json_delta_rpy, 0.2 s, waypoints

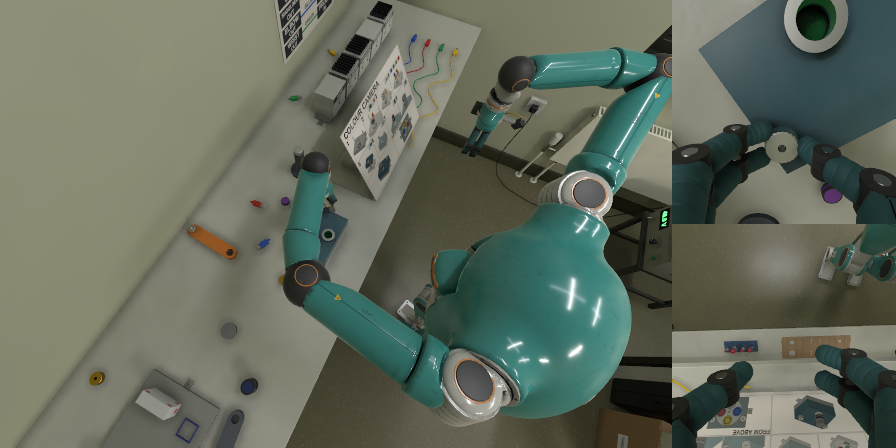R 300 -355 241, -1 0 -100, -25 97 1, 49, tips 0 -34 145, 12 33 147, -12 32 147. L 550 38 89, 0 1 -100, 37 93 0, 19, tips 0 19 145, 12 -17 146, -12 -18 146. Base. Camera 250 337 969, 24 -31 -92, -77 -64 2

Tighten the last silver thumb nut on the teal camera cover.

{"right": {"position": {"x": 0.1, "y": 0.2, "z": -0.3}, "thumb": {"thumb_x": 0.0, "thumb_y": -0.3, "thumb_z": 0.0}, "index": {"index_x": 0.0, "index_y": 0.4, "index_z": -0.7}, "middle": {"middle_x": 0.0, "middle_y": 0.3, "middle_z": 0.0}}, "left": {"position": {"x": 0.6, "y": -0.8, "z": 0.0}, "rotation": {"roll": 0.0, "pitch": 0.0, "yaw": -29.2}, "grip": 0.03, "thumb": {"thumb_x": 0.0, "thumb_y": -10.8, "thumb_z": -3.9}, "index": {"index_x": 0.0, "index_y": 7.1, "index_z": -2.7}, "middle": {"middle_x": 0.0, "middle_y": 8.2, "middle_z": -2.6}}, "base": {"forward": 0.1, "left": -0.1, "turn_left": 0.0}}
